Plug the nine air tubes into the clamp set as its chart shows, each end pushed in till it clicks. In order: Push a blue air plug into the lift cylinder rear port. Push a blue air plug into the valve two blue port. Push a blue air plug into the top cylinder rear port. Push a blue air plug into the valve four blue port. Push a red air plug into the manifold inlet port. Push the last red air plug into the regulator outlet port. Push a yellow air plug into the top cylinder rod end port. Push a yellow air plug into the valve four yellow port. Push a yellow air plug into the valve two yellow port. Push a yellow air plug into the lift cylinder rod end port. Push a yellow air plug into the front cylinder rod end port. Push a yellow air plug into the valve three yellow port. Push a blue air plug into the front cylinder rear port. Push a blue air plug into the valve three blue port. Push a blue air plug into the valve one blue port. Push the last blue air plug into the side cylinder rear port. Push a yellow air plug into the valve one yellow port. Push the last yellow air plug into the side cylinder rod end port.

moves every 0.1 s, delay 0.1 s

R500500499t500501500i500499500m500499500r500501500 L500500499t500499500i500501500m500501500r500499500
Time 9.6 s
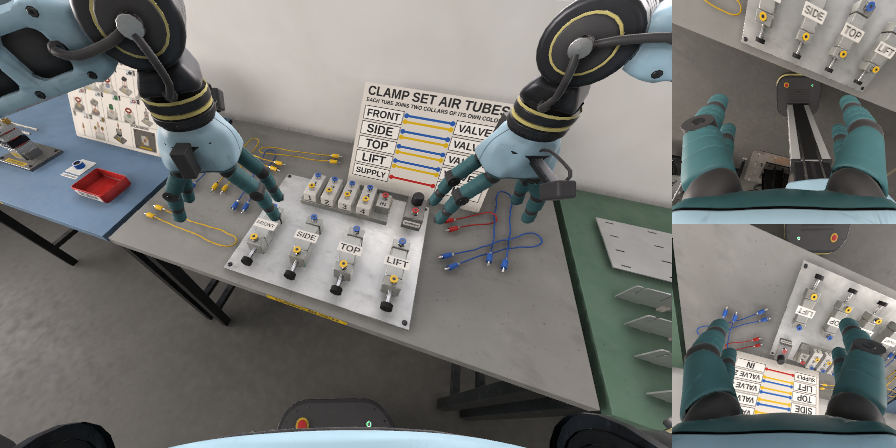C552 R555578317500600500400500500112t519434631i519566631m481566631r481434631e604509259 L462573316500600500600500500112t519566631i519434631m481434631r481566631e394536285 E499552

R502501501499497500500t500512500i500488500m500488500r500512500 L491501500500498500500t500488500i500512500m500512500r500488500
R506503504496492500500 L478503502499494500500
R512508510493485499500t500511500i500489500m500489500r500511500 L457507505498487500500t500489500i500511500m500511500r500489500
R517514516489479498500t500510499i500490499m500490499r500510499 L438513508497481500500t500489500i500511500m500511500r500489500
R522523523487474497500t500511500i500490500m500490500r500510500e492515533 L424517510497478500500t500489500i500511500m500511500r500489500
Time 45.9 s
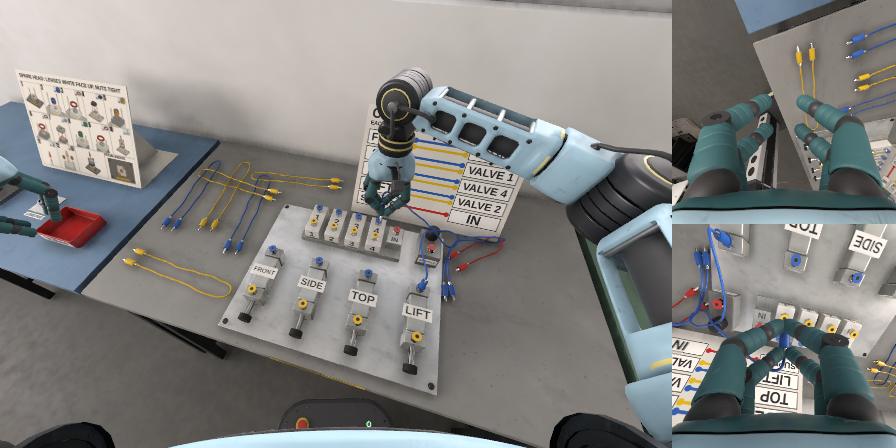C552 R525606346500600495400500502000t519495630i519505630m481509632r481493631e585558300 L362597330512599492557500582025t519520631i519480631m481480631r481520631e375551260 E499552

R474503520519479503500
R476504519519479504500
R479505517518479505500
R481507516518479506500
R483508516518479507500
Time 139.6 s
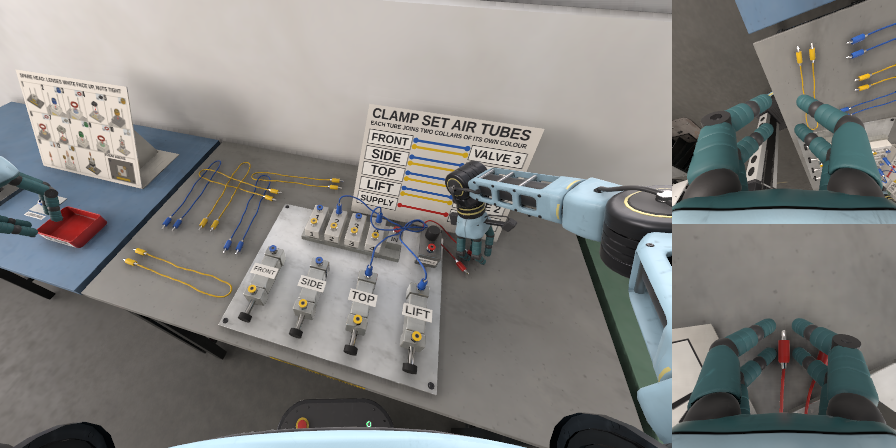C552 R593650340536587466431501427013t519485631i519515631m481517631r481483631e595565294 L362598330512599492557500582025t519520631i519480631m481480631r481520631e375552261 E499552

Rt500505500i500495500m500496500r500505500
Rt500505500i500495500m500496500r500505500
Rt500505500i500495500m500495500r500505500
Rt500505500i500495500m500501500r500501500
Rt500501499i500498499m500497499r500503499
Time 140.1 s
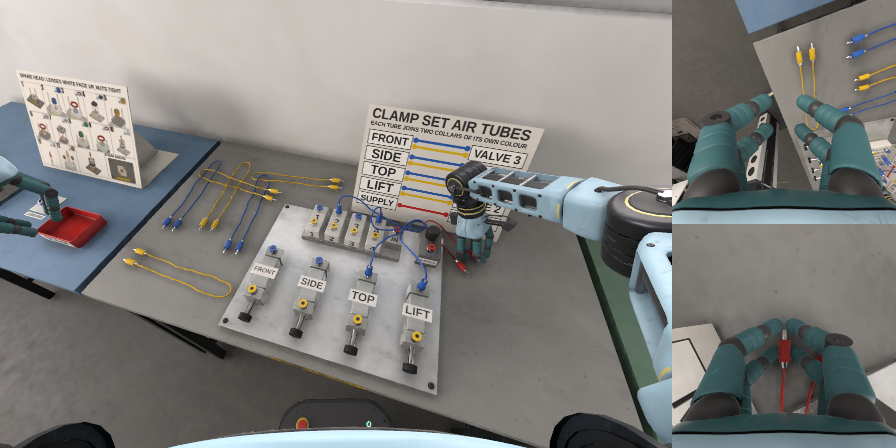C552 R594650340536587467431501427000t519493631i519508631m481514631r481486632e595565294 L362597330512599492557500582025t519520631i519480631m481480631r481520631e375552261 E499552

Rt500503498i500494497m500493497r500508497
Rt500505497i500491495m500490496r500511496
Rr500511496
Rt500502499i500497499m500495499r500506498
Ri500497499
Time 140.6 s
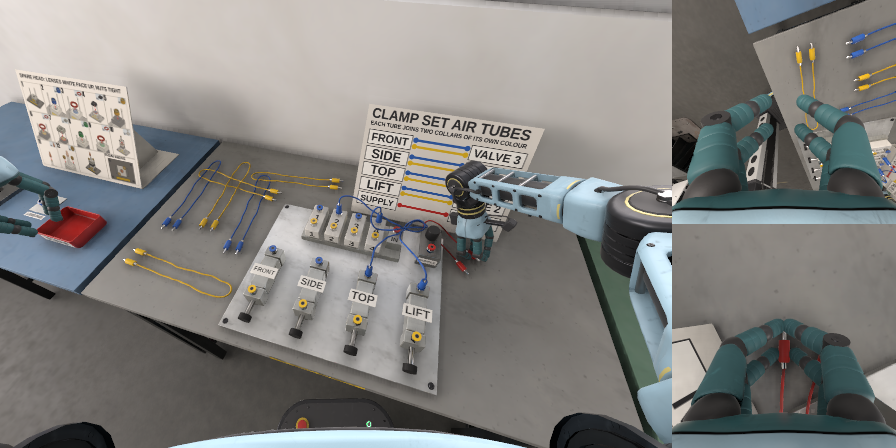C552 R594650340537587467431501427000t519494630i519506630m481513630r481487631e594565294 L362597330512599492557500582025t519520631i519480631m481480631r481520631e375552261 E499552

hold
hold
R501498498
R501491497
R502478496
R502464495
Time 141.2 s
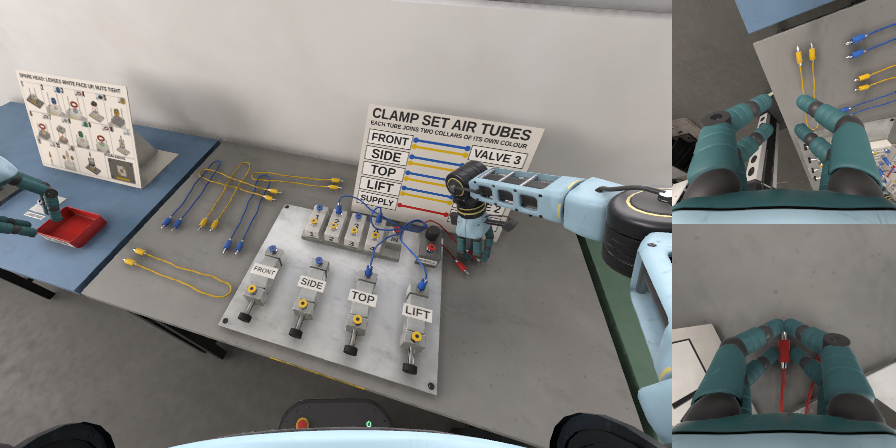C552 R593649339536587466431501427000t519494630i519507631m481513631r481487631e595565294 L362597330512599492557500582025t519520631i519480631m481480631r481520631e375552260 E499552

R502456492e516475491
R501454489t500502499i500497498e516474490
R499455484501503501500
R497457481503505503500
R493464475505508505500i500497499
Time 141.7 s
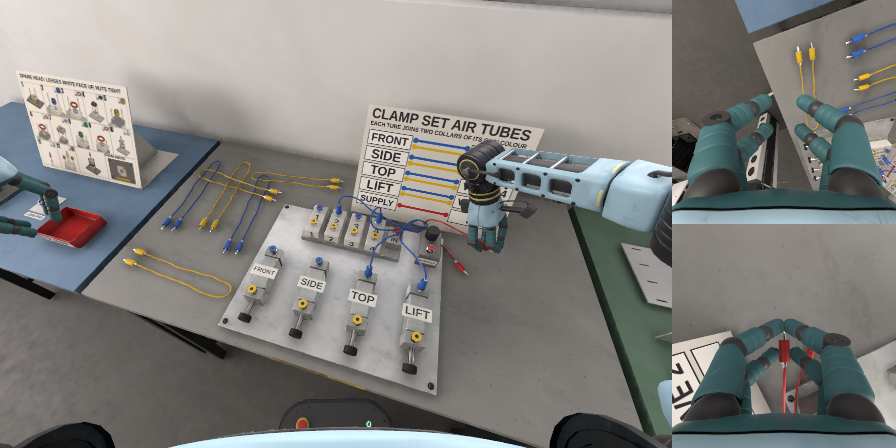C552 R593633336536587467431501427000t519494630i519507630m481514631r481487631e602556289 L362598330512599492557500582025t519520631i519480631m481480631r481520631e375552260 E499552

R491471471507511507500
R487484468508513508500
R484495467509514509500
R482508468510513509500
R482519471510513509500
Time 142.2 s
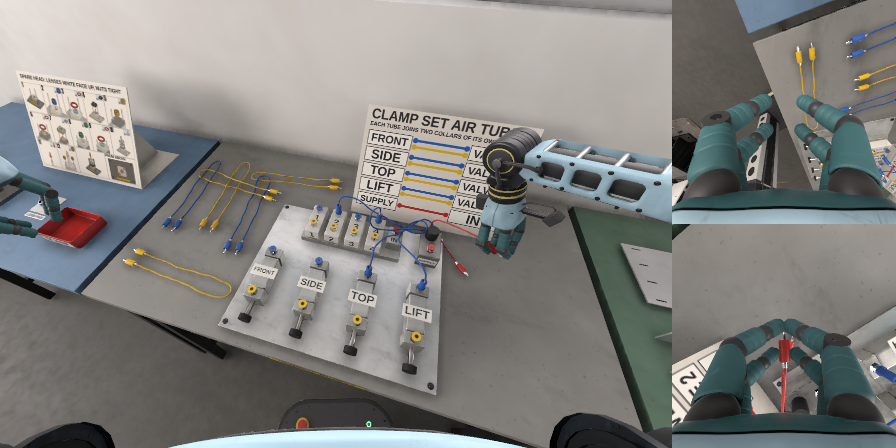C552 R588623324523594474420502440000t519494630i519507630m481514631r481487631e615552274 L362598330512599492557500582025t519520631i519480631m481480631r481520631e375552260 E499552

R482529475510513509500
R484536479509513509500
R486541484508511508500
R488542488506509506500
R491539493
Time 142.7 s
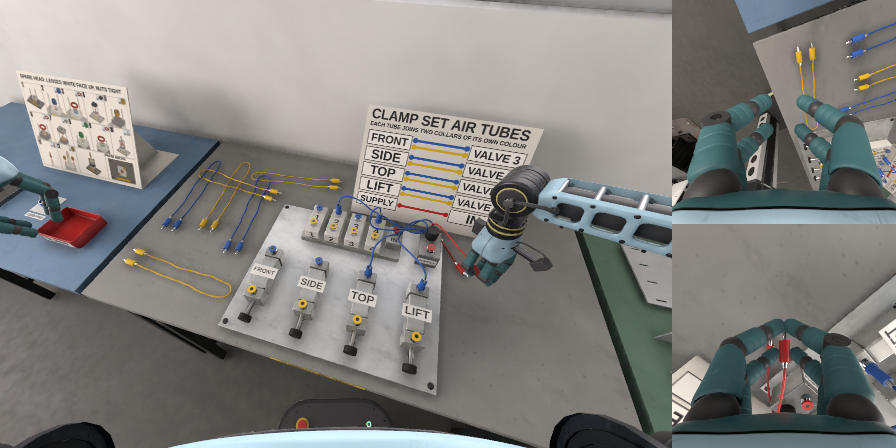C552 R580636316508598484411500454000t519494630i519507630m481514631r481487631e619556267 L362598330512599492557500582025t519520631i519480631m481480631r481520631e375552261 E499552

R494534496502503502500
R496527498e495505509
R498520499
R499511499
hold
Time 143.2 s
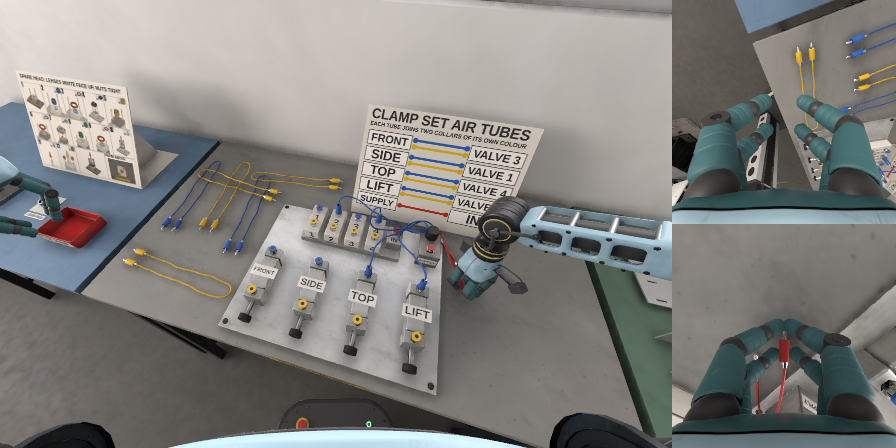C552 R578649315506599486409499458000t519494630i519507630m481514631r481487631e618559270 L362598330512599492557500582025t519520631i519480631m481480631r481520631e375552260 E499552

hold
hold
R501495500
R501488501
R500474503
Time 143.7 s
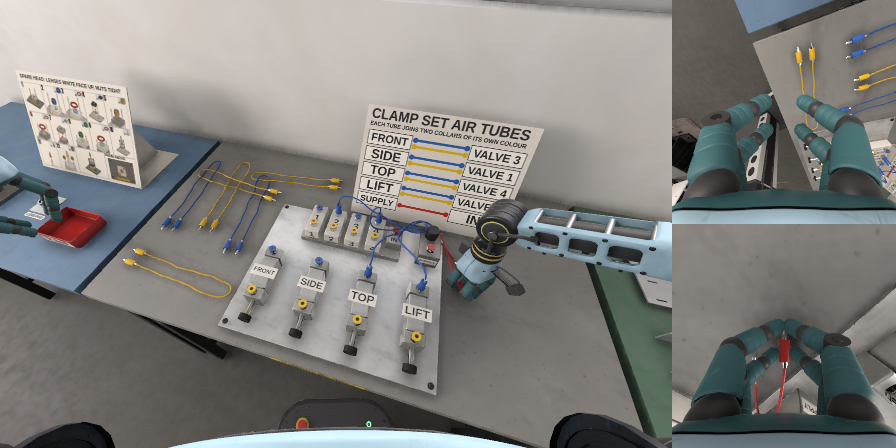C552 R578649315506599486409499458000t519494630i519507630m481514631r481487631e618559270 L362597330512599492557500582025t519520631i519480631m481480631r481520631e375552260 E499552

R500461504
R499452507
R498449511
R496450516500499500500
R495452520499498500500
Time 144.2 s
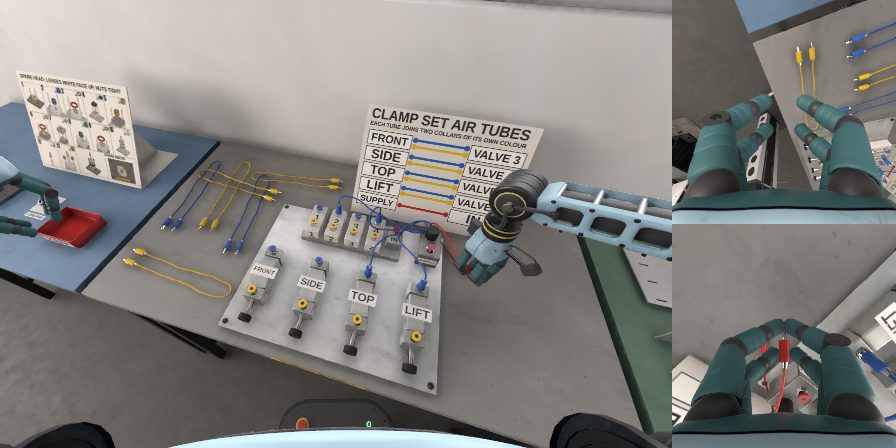C552 R577630319505599487409500458000t519494630i519507630m481514631r481487631e619554268 L362597330512599492557500582025t519520631i519480631m481480631r481520631e375552261 E499552

R492455524e488484519
R489457527499497500500
R485460530
R480464531500497499500
R473471530500497499500
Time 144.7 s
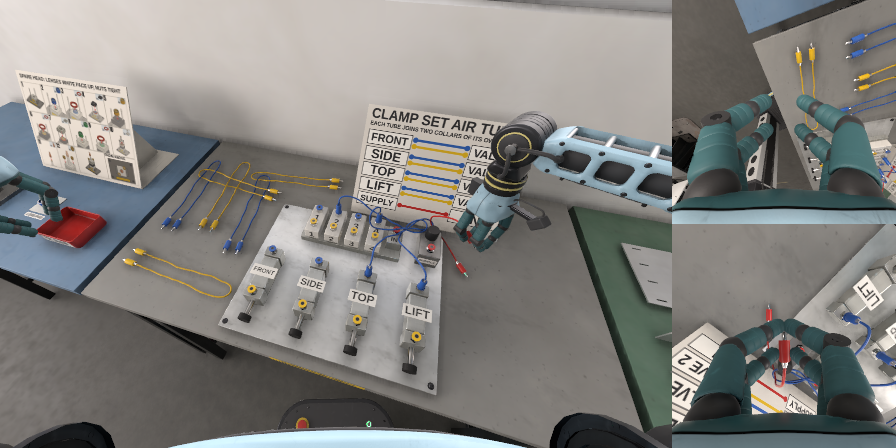C552 R573614329506599486411499455000t519494630i519507630m481514631r481487631e615549274 L362597330512599492557500582025t519520631i519480631m481480631r481520631e375552260 E499552

R466480527500497499500
R460493521500497500500
R458507513501497500500
R465523500501496500500
R476534489501496500500
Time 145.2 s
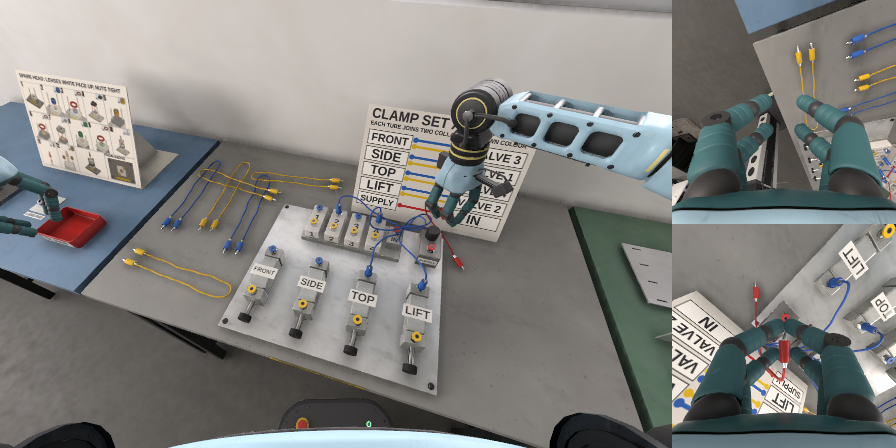C552 R557610339508599486413500451000t519494630i519507630m481514631r481487631e602546289 L362597330512599492557500582025t519520631i519480631m481480631r481520631e375552260 E499552

R495539479500496500500
R510538474500497501500
R526531473500497501500e522508481
R536524473500497501500
R543517474500497500500
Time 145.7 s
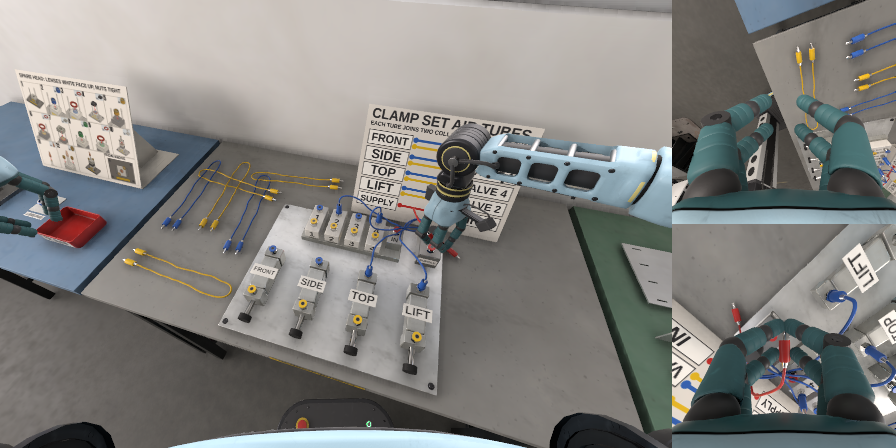C552 R559624331509599486415500447000t519494630i519507630m481514631r481487631e605551286 L362597330512599492557500582025t519520631i519480631m481480631r481520631e375552260 E499552

R545515475499497500500
R544517476499497499500
R541522476499497499500
R534531479
R524537482
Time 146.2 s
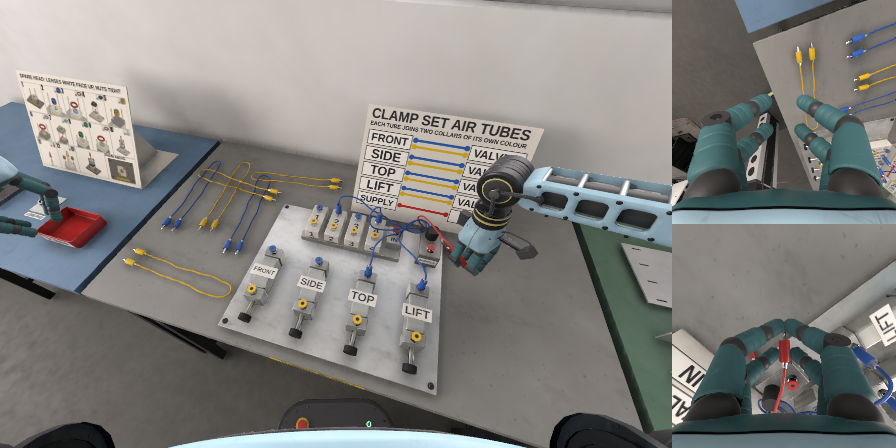C552 R576632321509599486418500443000t519494630i519507630m481514631r481487631e616553273 L362597330512599492557500582025t519520631i519480631m481480631r481520631e375552260 E499552

R514539486
R506536490
R502528494
R500521496
R500512497
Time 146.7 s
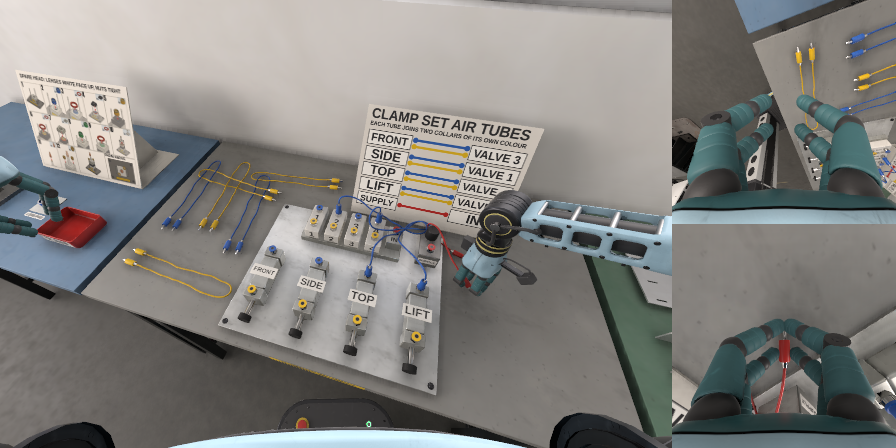C552 R581647316510598485418500443000t519494630i519507630m481514631r481487631e618558270 L362597330512599492557500582025t519520631i519480631m481480631r481520631e375552260 E499552

hold
hold
hold
hold
R501501499
R501502499
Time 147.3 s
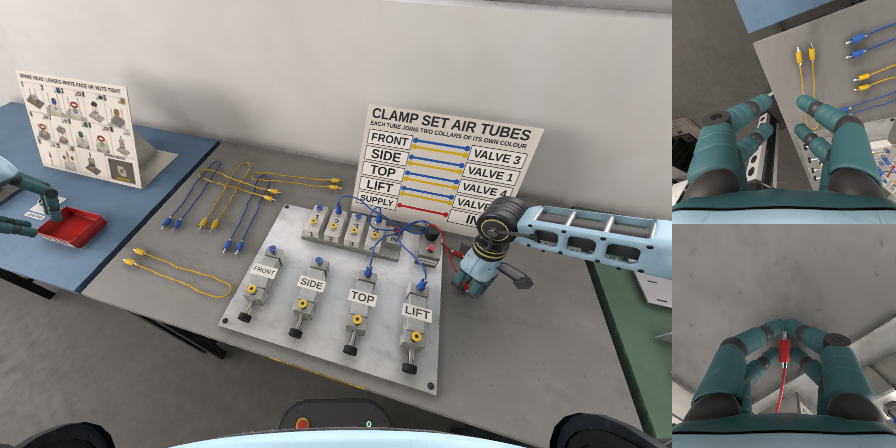C552 R581649316510599486418500443000t519494630i519507630m481514631r481487631e617559271 L362597330512599492557500582025t519520631i519480631m481480631r481520631e375552260 E499552

Rt500498500i500501500m500498499r500502499
R500501499t500491501i500508501m500503500r500497500
Rt500487501i500513501m500506500r500493500
Rt500488501m500507500r500492500
Rt500493500i500508500m500505500r500494500
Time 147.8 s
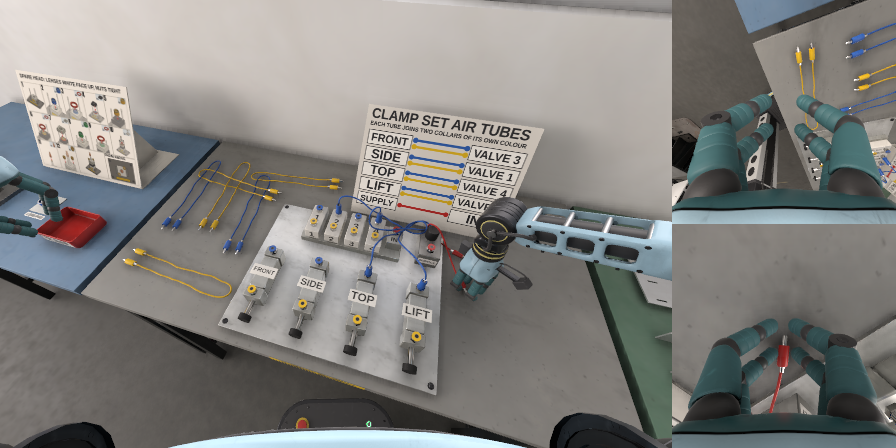C552 R581649316510598486418500443014t519484631i519515631m481517631r481484631e617559271 L362597330512599492557500582025t519520631i519480631m481480631r481520631e375552260 E499552

hold
Rr500499500
R501499499
R501494499
R500488500499500500500
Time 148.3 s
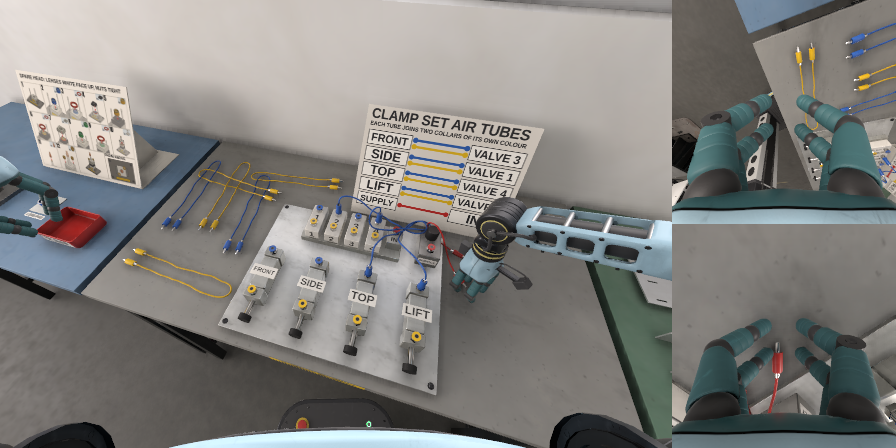C552 R581649316510598486418500443024t519480631i519520631m481521631r481479631e617559271 L362597330512599492557500582025t519520631i519480631m481480631r481520631e375552260 E499552

R499479502494502497500e494491511
R497473505489505493500
R495471508484507490500
R493474510481508488500
R493480508482507489500
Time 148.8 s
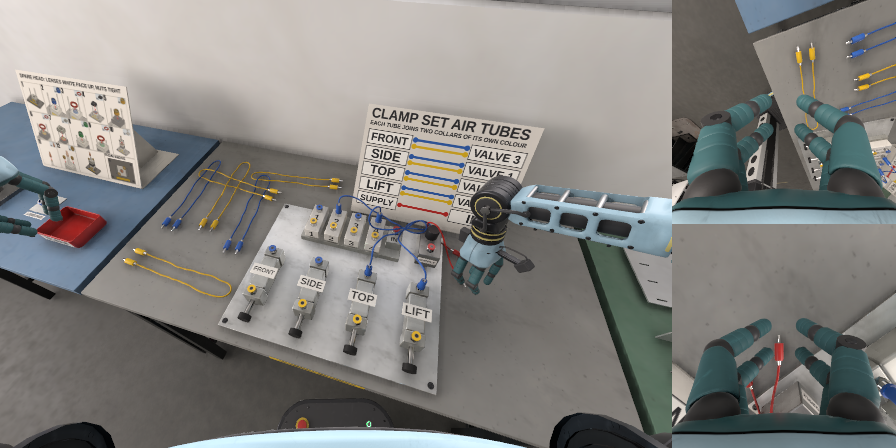C552 R580640318516595473415499447024t519480631i519520631m481521631r481479631e614556276 L362597330512599492557500582025t519520631i519480631m481480631r481520631e375552261 E499552

R495486505485506490500
R497492502490504494500
hold
hold
hold
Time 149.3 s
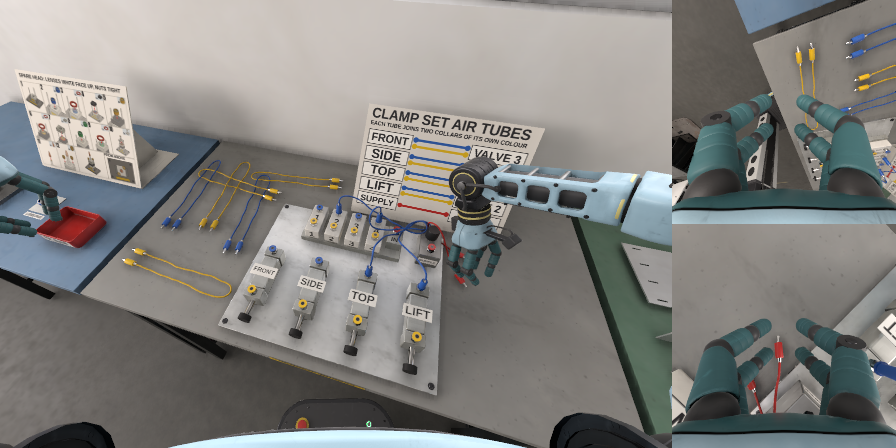C552 R578635319522587456412499453024t519480631i519520631m481521631r481479631e606556286 L362597330512599492557500582025t519520631i519480631m481480631r481520631e375552260 E499552

hold
hold
hold
R502501499
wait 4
R501502504495495502500t500502499i500497499m500497499r500502499
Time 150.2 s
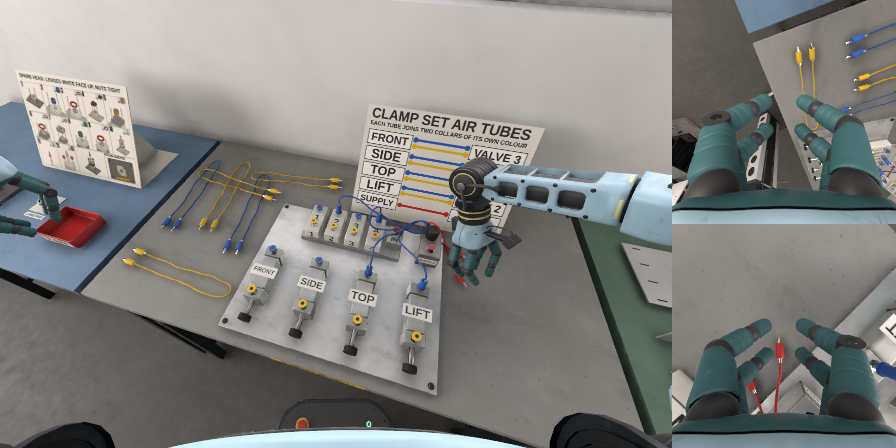C552 R578636319522587456412499453024t519480631i519520631m481521631r481479631e606556286 L362597330512599492557500582025t519520631i519480631m481480631r481520631e375552260 E499552

R501504508489491505500t500505499i500492498m500492498r500508498
R501506512485488507500t500501500i500498500m500498500r500502500
R500507514484487508500t500503499i500494498m500494498r500506498
R500507514484486509500t500500501i500499500m500499500r500500501
R499509513485487508500t500504499i500494498m500494498r500505498
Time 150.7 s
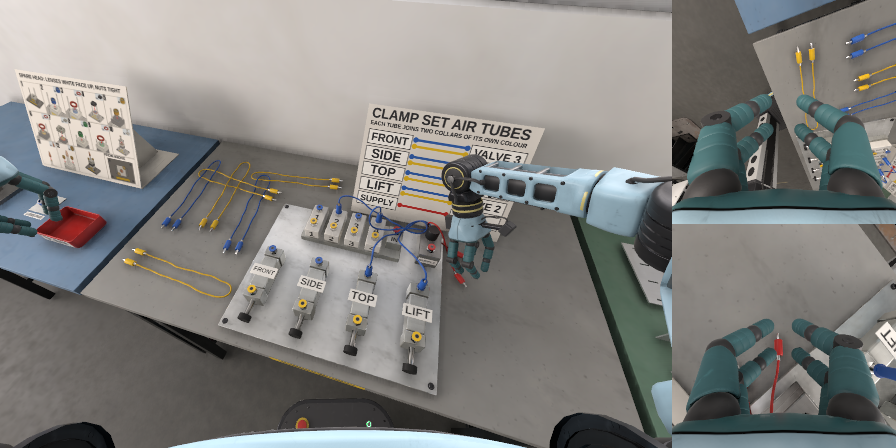C552 R579638324522579443420481442015t519483630i519515630m481515630r481485630e597560293 L362597330512599492557500582025t519520631i519480631m481480631r481520631e375552260 E499552

R500515508489491506500t500500501i500500501m500500501r500500501
R500522503i500503501m500503501r500498501
R501524500
R501522499m500503501
R501515499501499500500i500502501
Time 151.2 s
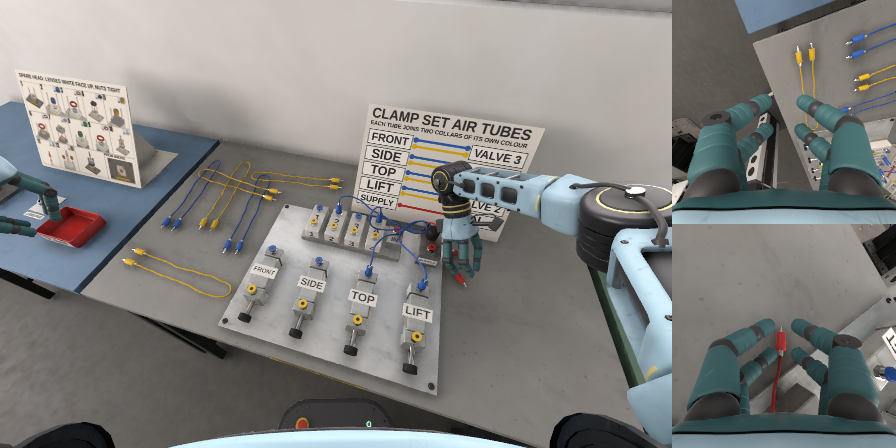C552 R579645326523574437426471439016t519483631i519516630m481516631r481484631e589567297 L362597330512599492557500582025t519520631i519480631m481480631r481520631e375552260 E499552

R501509499
R501504499
hold
hold
hold
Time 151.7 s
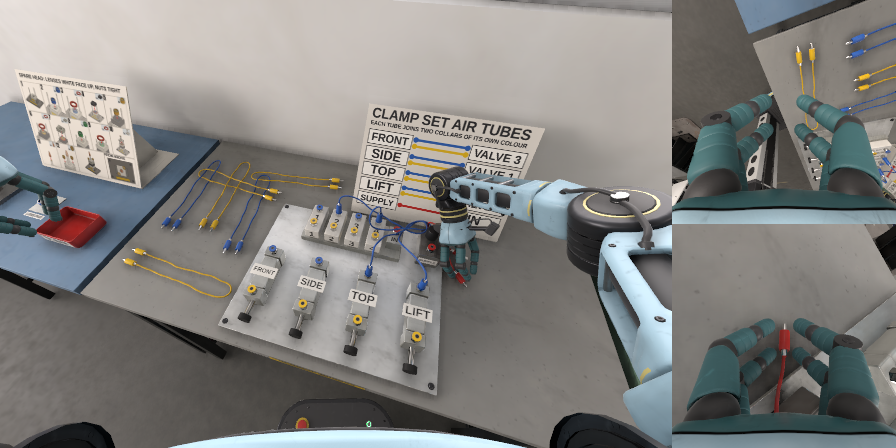C552 R579648326523575438427471438018t519483631i519517631m481517631r481483631e587569297 L362597330512599492557500582025t519520631i519480631m481480631r481520631e375552260 E499552

hold
hold
R500499499
R500499498
hold
hold
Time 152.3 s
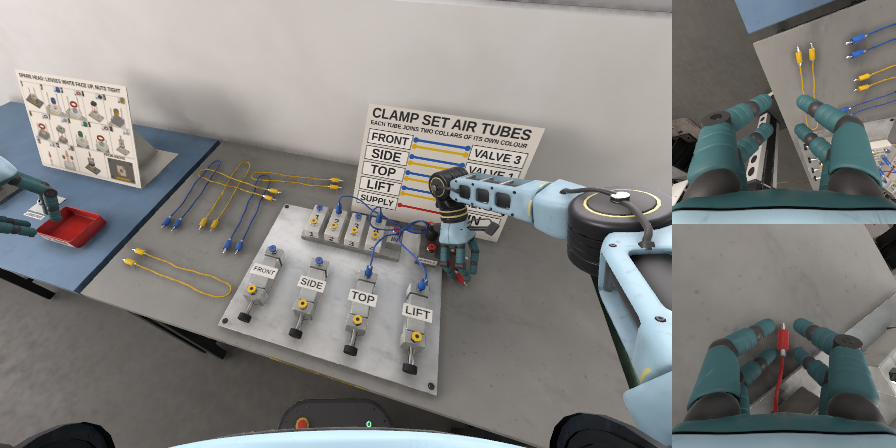C552 R578648326523575438427471438018t519483631i519517631m481517631r481483631e587569297 L362597330512599492557500582025t519520631i519480631m481480631r481520631e375552260 E499552

hold
hold
hold
hold
hold
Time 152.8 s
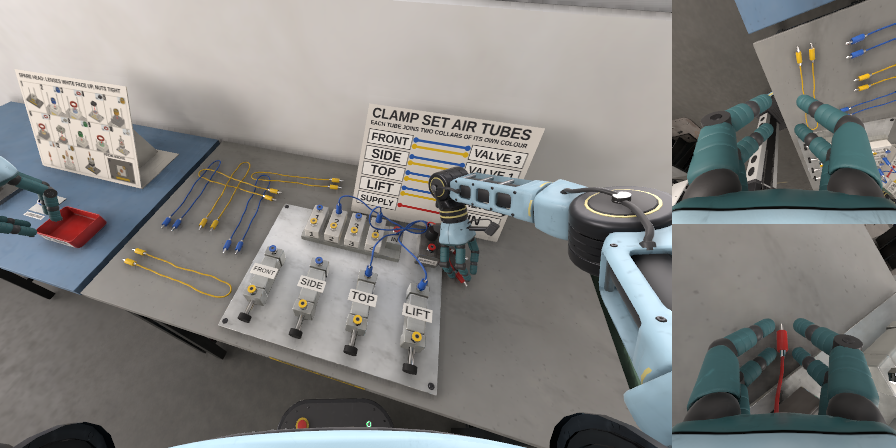C552 R578648326523575438427471438018t519483631i519517631m481517631r481483631e587569297 L362597330512599492557500582025t519520631i519480631m481480631r481520631e375552260 E499552

hold
Rt500505500i500495500m500495500r500504500
hold
Rt500505500i500494500m500495500r500504500
Rt500505500i500494500m500495500r500504500
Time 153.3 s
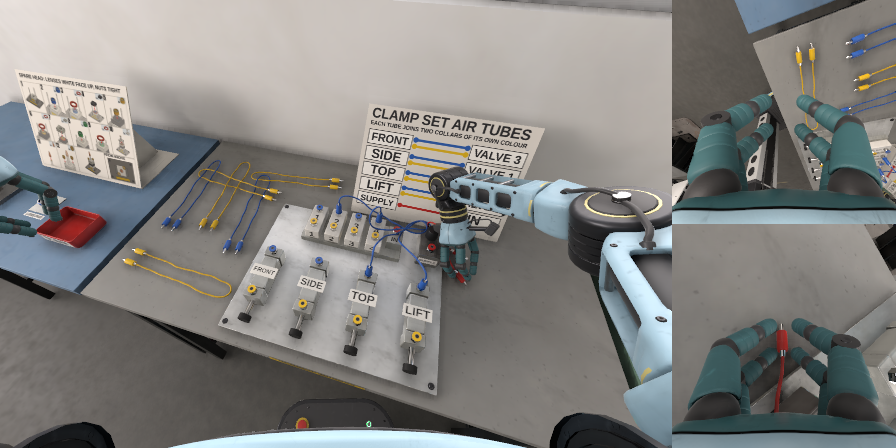C552 R578648326523575438427471438012t519486631i519515631m481514631r481485631e587569297 L362597330512599492557500582025t519520631i519480631m481480631r481520631e375552260 E499552

Rt500505500i500494500m500495500r500504500
Rt500505500i500494500m500495500r500504500
Rt500505500i500494500m500495500r500505500
Rm500495500r500505500
Rm500496500r500505500
